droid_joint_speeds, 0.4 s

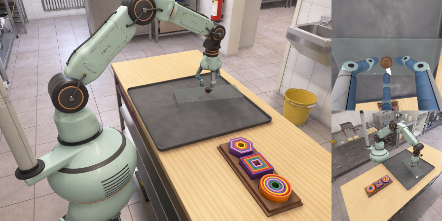R joints 107 48 72 9 63 45, -195 -593 89, 1 0 -100, -92 -39 -1, 44, tips 0 -30 146, 26 15 146, -26 15 147. Torso joints 272. Base. Camera -838 340 705, 58 -59 -56, -72 -70 -1

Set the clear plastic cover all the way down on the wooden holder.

[-0.01, 0.05, 0.03, 0.01, -0.08, -0.01, 0.80, 0.000, 0.023, -0.004, -0.025, -0.014, -0.006, 0.026, -0.016, -0.007, 0.000, 0.000, 0.000, 0.000]
